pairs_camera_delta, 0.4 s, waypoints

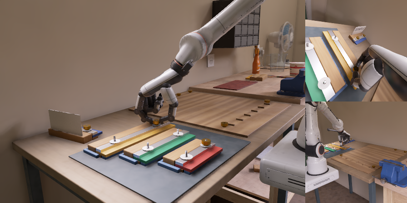R 13 77 874, 4 97 23, -97 -1 23, 8, tips 24 45 154, 26 84 156, 9 63 98, -14 59 88, -30 57 79. Camera 317, -4 -97 -24

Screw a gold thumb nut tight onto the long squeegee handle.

position x=+0 y=+0 z=-1 rotation rx=+0.1 ry=+0.0 rz=-0.1 grip=+7 thumb thumb_x=-4 thumb_y=-4 thumb_z=+0 index index_x=+5 index_y=+5 index_z=+0 middle middle_x=+0 middle_y=+0 middle_z=-1 ring ring_x=+0 ring_y=+0 ring_z=-1 little little_x=+0 little_y=+0 little_z=+0
